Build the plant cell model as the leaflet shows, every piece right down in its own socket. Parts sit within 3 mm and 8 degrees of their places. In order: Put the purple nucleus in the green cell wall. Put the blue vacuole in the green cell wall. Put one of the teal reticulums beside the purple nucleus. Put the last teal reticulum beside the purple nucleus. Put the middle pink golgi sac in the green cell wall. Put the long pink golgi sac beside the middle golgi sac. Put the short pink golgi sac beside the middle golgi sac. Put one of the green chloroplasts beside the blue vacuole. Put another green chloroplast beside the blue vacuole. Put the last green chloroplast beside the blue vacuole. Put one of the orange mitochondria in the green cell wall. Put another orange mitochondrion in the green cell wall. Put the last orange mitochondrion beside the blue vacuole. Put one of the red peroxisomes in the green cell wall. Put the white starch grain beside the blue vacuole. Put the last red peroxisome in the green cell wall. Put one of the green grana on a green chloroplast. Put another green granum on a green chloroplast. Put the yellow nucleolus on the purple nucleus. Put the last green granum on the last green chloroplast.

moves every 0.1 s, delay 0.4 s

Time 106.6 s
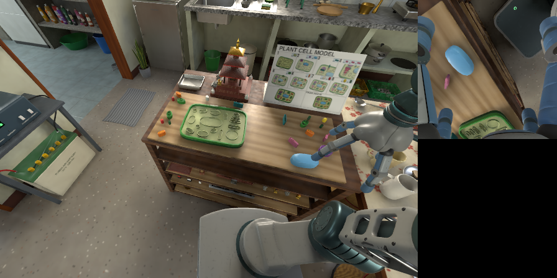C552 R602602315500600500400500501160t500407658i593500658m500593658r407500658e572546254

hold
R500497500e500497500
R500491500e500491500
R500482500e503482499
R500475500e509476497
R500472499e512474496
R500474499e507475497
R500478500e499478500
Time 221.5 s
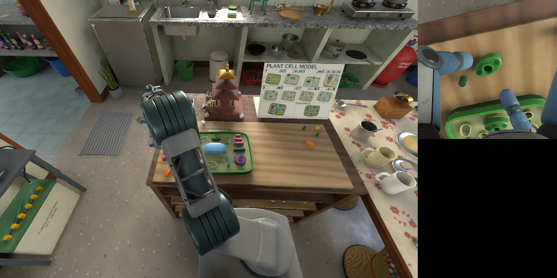C552 R452663372500600500587500550057t500462658i624500638m500538657r376500638e480562316

R501520501t500506500
R500520500t500506500m500495500
R500515500t500506500m500495500
R500509500t500506500
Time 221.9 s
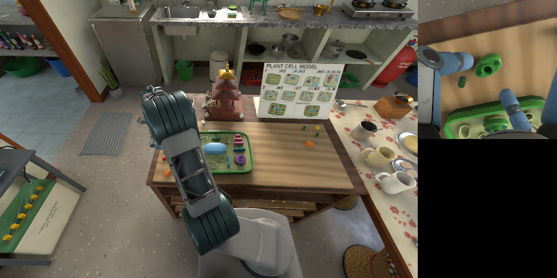C552 R452665372500600500587500550053t500464658i624500638m500536657r376500638e480562317

R500504500t500506500m500495500
Rt500506500m500495500
Rt500506500
Rt500506500m500495500
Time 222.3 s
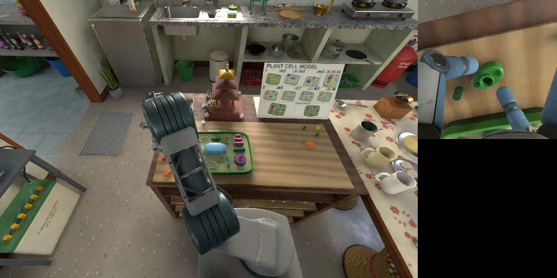C552 R452672372500600500587500550040t500472658i624500638m500530657r376500638e479565320

Rt500506499m500495500
Rt500502499m500497499
Rt500503498i497500503m500495498r503500502
Ri495500504m500495497r504500504
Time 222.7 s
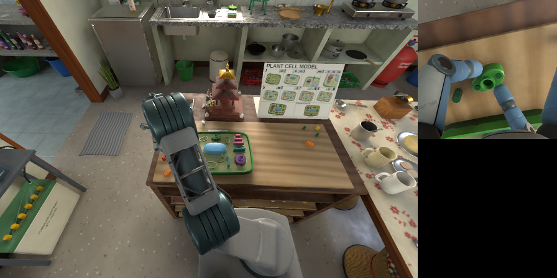C552 R452673372500600500587500550028t500479658i624500638m500526657r376500638e479566320

R501499500i495500505r505500505
R501490500i496500504r507500505
R502480499500499500500i494500505r504500504
R513472494500491500500i497500502r503500502
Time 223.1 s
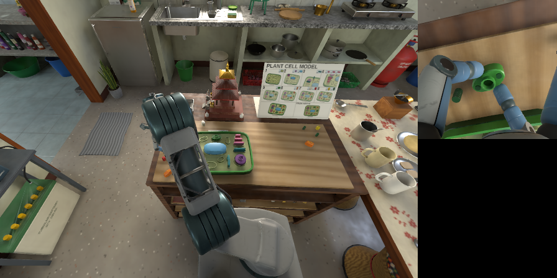C552 R452673372500600500587500550026t500480658i623500639m500525658r377500639e479566320

R527471488500482500500i499500501r505500503
R542480481500473500500i499500500r502500502
R551492477499466499500i497500502r504500503e523481476
R556499475499462499500i498500502
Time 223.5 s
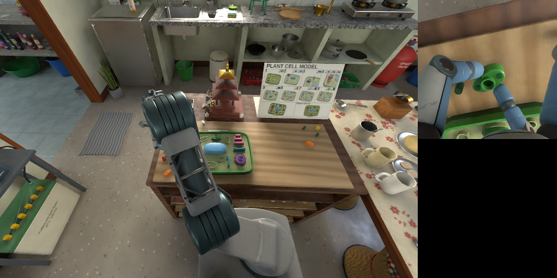C552 R453667372500600500586500552026t500480658i617500644m500525657r384500645e480564318

R556500474499462499500i496500503r501500500
R557500474500462499500
R555500475500463499500i500500499r501500500
R549501477499467499500i500500499r501500501
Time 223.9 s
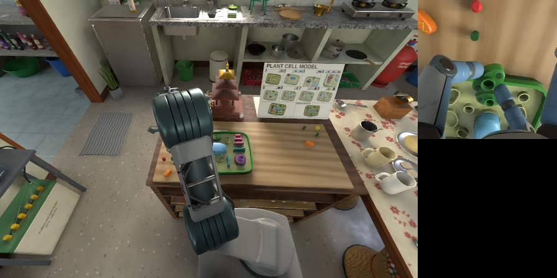C552 R471661364499600500557500582026t500480658i615500646m500525657r387500647e489554309

R541502481499473499500i499500500
R527508488499482499500
R514512494499491499500
R505509499
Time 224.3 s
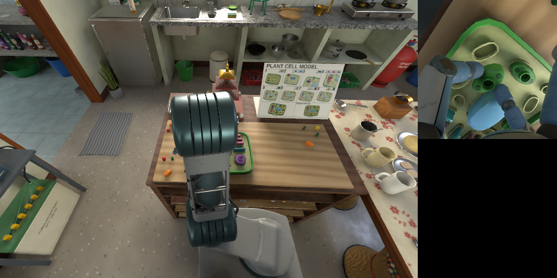C552 R494661353499600501505499600026t500480658i612500647m500525657r388500648e498548299

hold
hold
hold
R499502499500501500500
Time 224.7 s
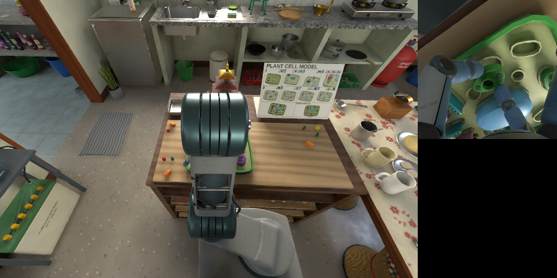C552 R503664348499600500482500598026t500480658i611500648m500525657r389500648e503547297

R499504498500502500500
R500506499
R500506500
R500506500
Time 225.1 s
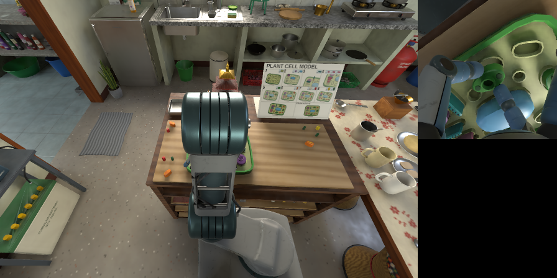C552 R503664348500600500483500598026t500480658i611500648m500525657r389500648e503547298

R500505500
R500505500
R500505500
hold
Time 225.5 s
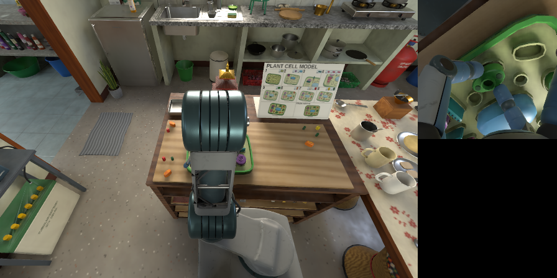C552 R503667347500600500484500599026t500480658i611500648m500525657r389500648e502547300

hold
hold
Rt500501499m500498499
Rt500499500m500499500
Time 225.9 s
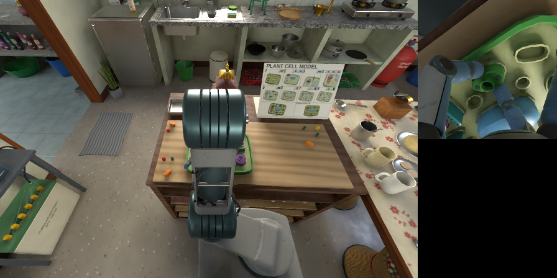C552 R503669347500600500484500599026t500480658i611500648m500525657r389500648e502548302

Rt500498500m500502500
Rt500496500m500504500
Rt500497500
hold
Rt500496500i506500496m500498500r494500495
Ri508500494m500498500r491500493
Ri508500494r490500492
Ri507500495
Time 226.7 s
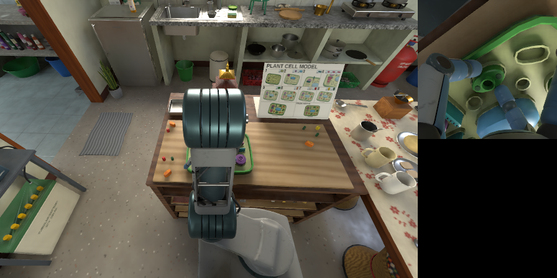C552 R503669347500600500484500599033t500476657i611500648m500528657r389500648e502548302

hold
Rt500498501
hold
hold
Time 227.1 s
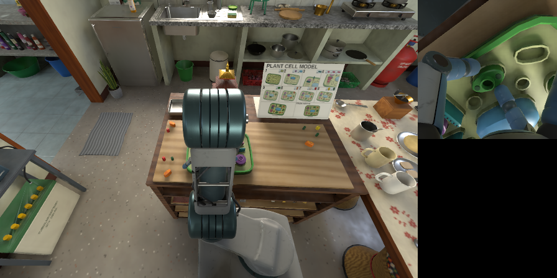C552 R503669347500600500484500599034t500474657i618500643m500527657r382500643e502548302

hold
R500501500500499500500t500498501
hold
R500500500
R500498500t500497501
R500496499
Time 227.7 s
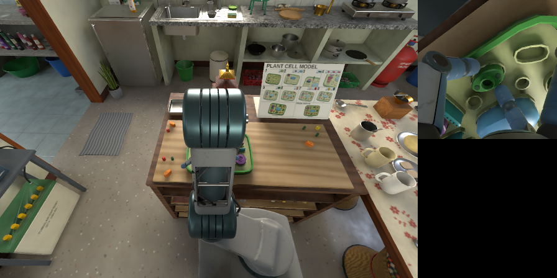C552 R503669347500600500484500599035t500473657i622500640m500527657r378500640e502548302

R501488499t500498500
R501482500500501500500
R500486501t500501499i501500499r499500499
Rt500502500r498500499
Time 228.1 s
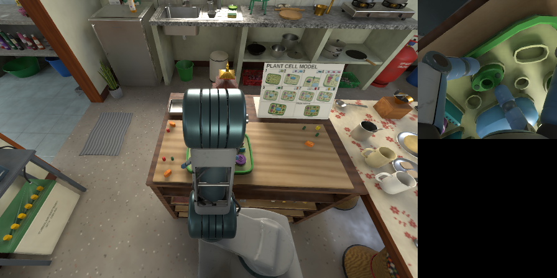C552 R503668347500600500483500599036t500472658i622500640m500527657r378500640e502548302

Ri502500498
Rt500501500r498500499
R499499499t500494500m500507501
R492500498500505500500t500485500m500515501
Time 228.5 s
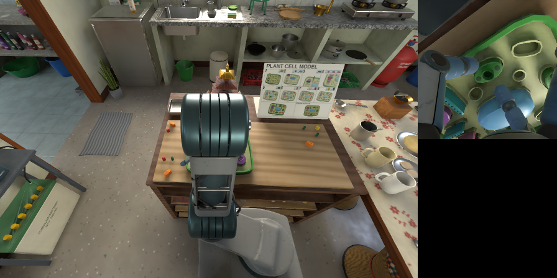C552 R503663347500600500484500599037t500471658i622500640m500527657r378500640e502546297

R482500497500511500500
R468500495500518500500
R458500492500524500500
R450500491500528500500
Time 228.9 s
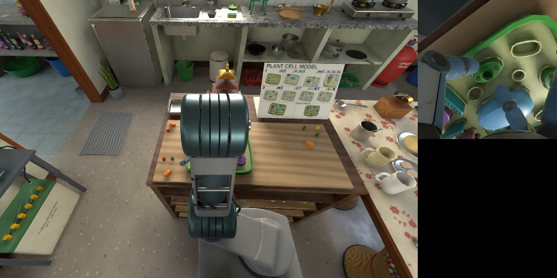C552 R503663347500600500485500599041t500470658i624500638m500530657r376500638e502546297

R446500491501531500500
R445500491501532500500
R446500490500531501500
R452500491500527501500e480508495
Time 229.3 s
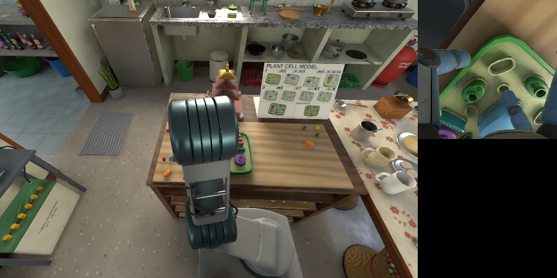C552 R488663345500600499515501599065t500458658i624500638m500542658r376500638e498547295

R461500493500523501500e483508495
R471499495500517501500
R481499497500511501500
R490500499501505501500
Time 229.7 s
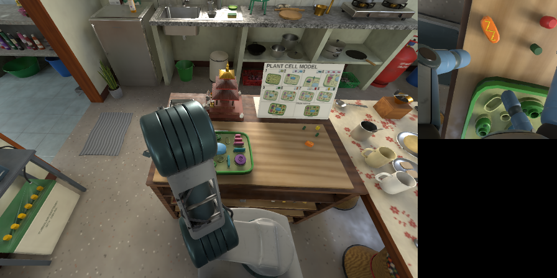C552 R465663341501600500557500582065t500458658i624500638m500542658r376500638e489549293

hold
hold
hold
hold
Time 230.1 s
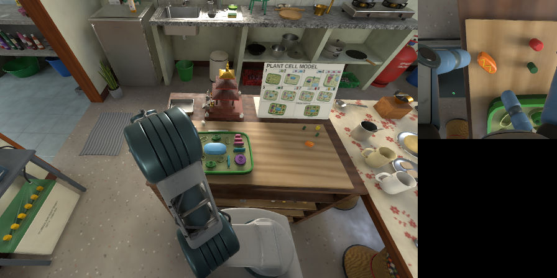C552 R454663339501600499574500568065t500458658i624500638m500542658r376500638e483552292

R500507500t500506500m500494500
R500515500500499500500
R500520500t500506500m500494500
R500520500t500506499m500494499
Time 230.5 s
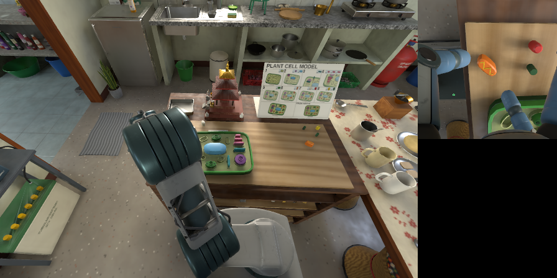C552 R454663340500600500574500568065t500458658i624500638m500542658r376500638e483552292

R500515500t500506500m500494500
R500509500t500506500m500494500
R501504500t500505500m500495500
Rt500506500m500494500
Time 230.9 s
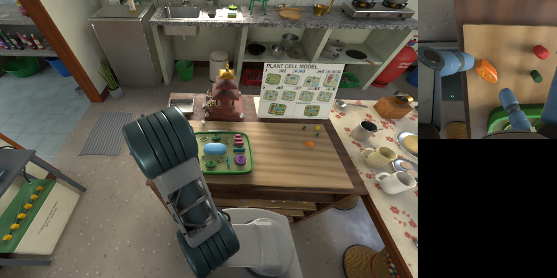C552 R454669340500600500573500568053t500464658i624500638m500536658r376500638e481554295

Rt500506500m500494500
R500500500t500505500m500494500
Rt500502499m500497499
Rt500503498i498500502m500494497r502500502
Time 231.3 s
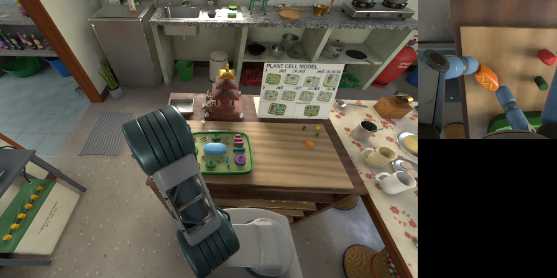C552 R454673340500600500573500568040t500471658i624500638m500530658r376500638e480555297

Ri496500504r504500504
Ri495500504r505500505
R500498500i496500504m500495498r505500504
R500489500
R502477501i495500504r502500502
R512466507500496500500i497500502r504500503
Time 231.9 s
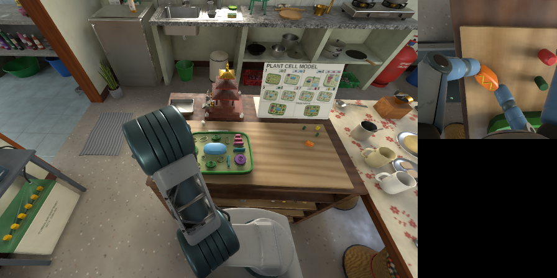C552 R454673340500600500573500568034t500474657i622500640m500527658r377500640e480555297

R524461515499492500500
R538470524499488500500i498500501r502500502
R548483531500485500500i496500503r502500502
R554494535500483499500
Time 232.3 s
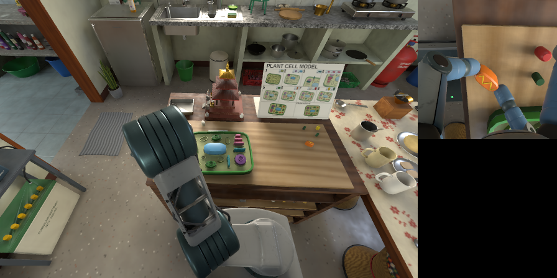C552 R454668340500600500573500568034t500474657i618500644m500527658r382500644e481553295

R556498535499483499500r499500499
R555500535499483499500r497500498
R555500535500483500500e518503525
R555500534500482500500
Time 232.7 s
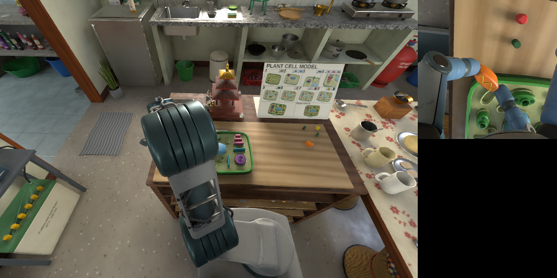C552 R468656349499600500561500579034t500474657i614500646m500527658r385500646e491549294

R555500534501482499500
R555500535501483499500
R553501534500483500500
R546508529500485500500
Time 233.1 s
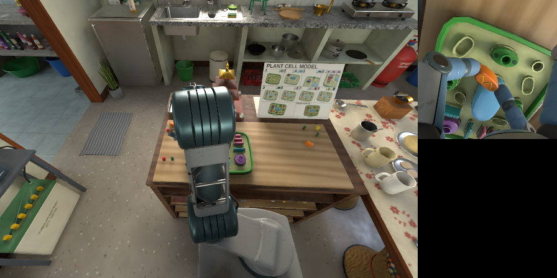C552 R492656363500600499539501592034t500474657i612500648m500527658r384500645e499549304

R537517523500488499500
R522521513501493499500
R509519506
R502511501
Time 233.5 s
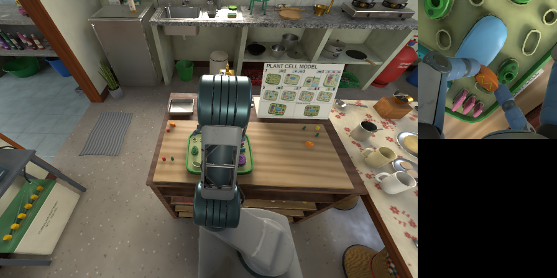C552 R515656377500600500513500599034t500474657i612500648m500527658r384500645e509551317

R500504500500500500500
hold
hold
R498502499500497500500
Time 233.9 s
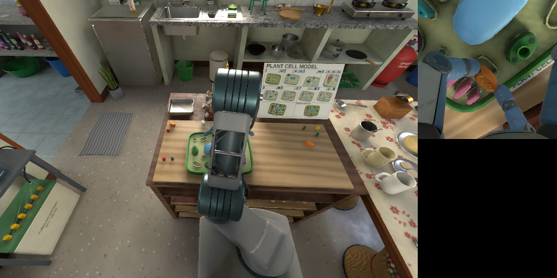C552 R526664384500600500502500600034t500474657i612500648m500527658r383500645e515555327

R497504498500494500500
R498506499500495500500
R500506500
R500506500
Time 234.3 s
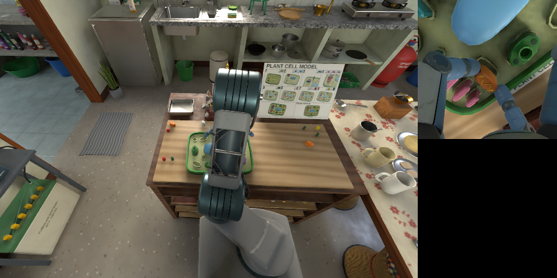C552 R526665384500600500502500600034t500474657i612500648m500527658r383500645e516556328

R500505500
R500505500
R500505500
hold
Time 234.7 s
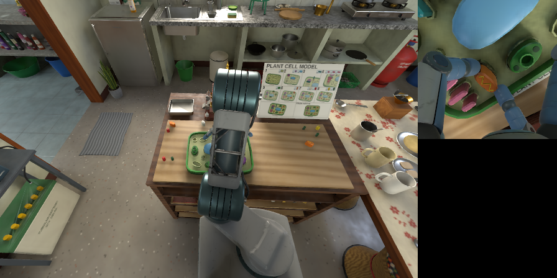C552 R525667383500600500495500600034t500474657i612500648m500527658r383500645e515556328

hold
hold
R500500500500499500500t500502499m500497499
Rt500501500m500499500
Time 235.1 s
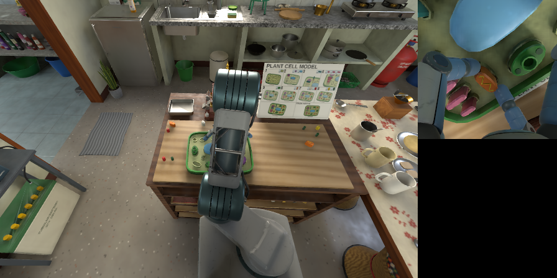C552 R525669383500600500496500600034t500474657i612500648m500527657r383500645e516557330

Rt500499500m500501500
Rt500497500m500503500
R500498500t500495500m500505500
R501495500t500494500i506500496m500506500r496500497
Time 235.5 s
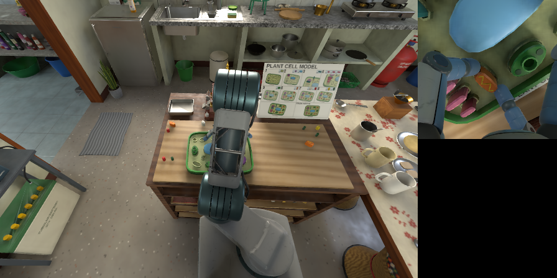C552 R525669383500600500495500600033t500474657i612500648m500526657r383500645e516557330

R502488500t500496500i509500493m500504500r495500495
R506481500500502500500i510500492r494500495
R522477499500505500500i507500494r495500496
R542478499500508500500i505500496
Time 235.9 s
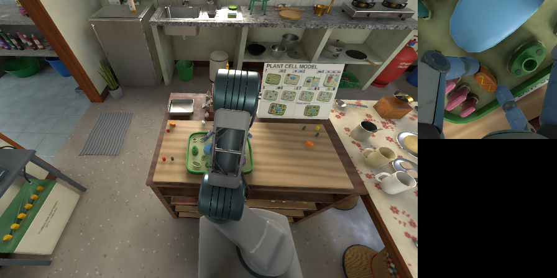C552 R525669383500600500495500600039t500471657i612500648m500529658r383500645e516557329

R557486499500510500500r498500498e522499499
R563495498500511500500
R565500497500511500500i501500499
R567500498500511500500
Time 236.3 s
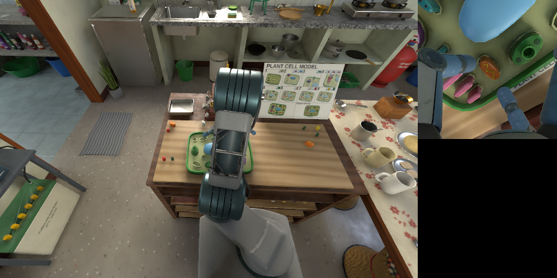C552 R530662383500600500498500600047t500467657i621500641m500533658r378500640e517554326

R566500498500512500500
R565500498500512499500
R565500498500512499500
R566500498500512500500
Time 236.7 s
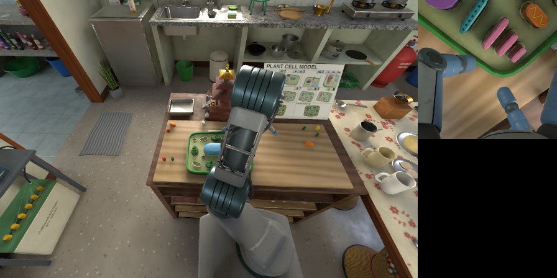C552 R555659382500600500513500599047t500467657i623500639m500533658r376500639e528555327

R566500498500511500500
R566500498500511500500e540516508
R565500498500512499500
R564501498500512499500
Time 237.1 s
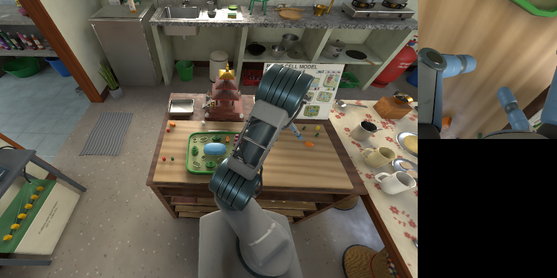C552 R583659380500600500530500595047t500467657i624500639m500533658r376500638e544557331

R559502499500510499500
R550504499501509500500
R531509499
R514514499501502499500
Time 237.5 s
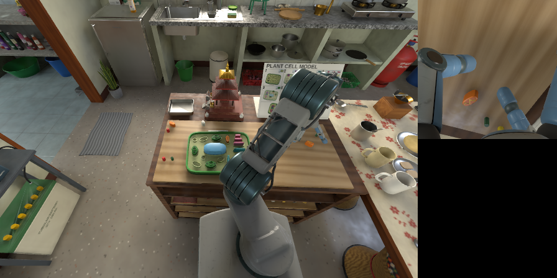C552 R611658379500600499546501589047t500467657i624500639m500533658r376500638e562563335

R503511500
hold
hold
hold
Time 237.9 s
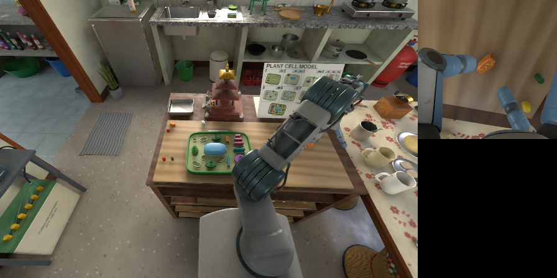C552 R631660378499600500557501582047t500467657i624500639m500533658r376500638e578570337

R498508500t500505500m500495500
R498515500
R499520500t500505500m500495500
R500520500t500505500m500495500
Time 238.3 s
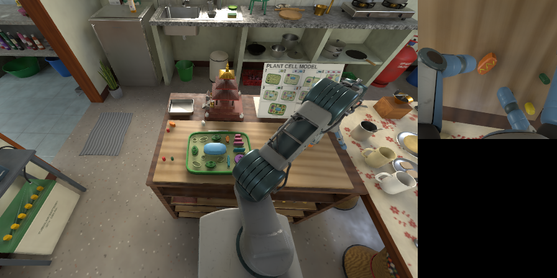C552 R632663378500600500557500582047t500467657i624500639m500533658r376500638e578571338

R500516499t500505500m500495500
R500509500t500505500m500495500
R500504500t500505500m500495500
Rt500505500m500495500
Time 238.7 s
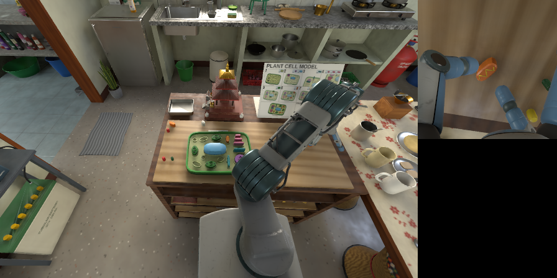C552 R632668378500600500557500582038t500472657i624500638m500529658r376500638e579573339

Rt500505500m500495500
Rt500505500m500495500
Rt500505500m500495500
Rt500505500m500495500
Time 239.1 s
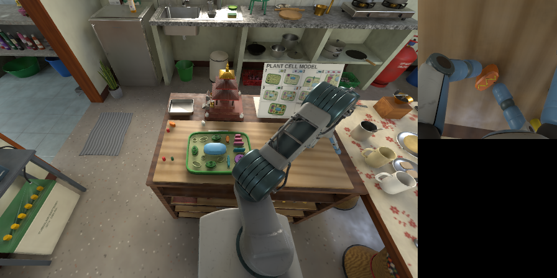C552 R632673378500600500557500582027t500478657i624500638m500523658r376500638e580575339

Rt500501499m500497499
Rt500503498i498500502m500494497r502500502
Ri496500503r504500503
Rt500505498i495500504m500493497r505500504
